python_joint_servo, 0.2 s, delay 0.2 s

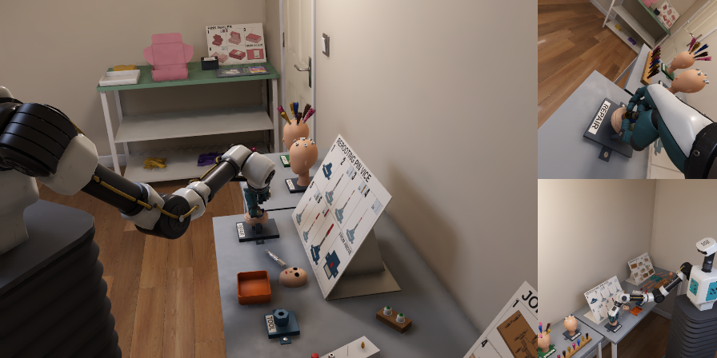R joints 37 8 62 32 -69 -42, 622 -229 64, 4 3 -100, 81 58 5, 7, tips 18 31 105, 19 63 108, 6 45 69, -10 41 62, -21 40 57. Torso joints 414. Base. Camera -492 -878 778, 80 42 -42, 45 -89 -4
arm.servo_j([0.650, 0.136, 1.089, 0.556, -1.198, -0.731])
arm.gripper.move(0.007)
arm.move_thumb(0.018, 0.031, 0.105)
arm.move_index(0.019, 0.063, 0.108)
arm.move_middle(0.006, 0.045, 0.069)
arm.move_ring(-0.010, 0.041, 0.062)
arm.move_little(-0.021, 0.040, 0.057)
torso.move(0.414)
base.move(0.000, 0.000, 0.000)

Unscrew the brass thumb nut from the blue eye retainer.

arm.servo_j([0.649, 0.136, 1.090, 0.557, -1.199, -0.730])
arm.gripper.move(0.000)
arm.move_thumb(0.019, 0.039, 0.104)
arm.move_index(0.020, 0.053, 0.106)
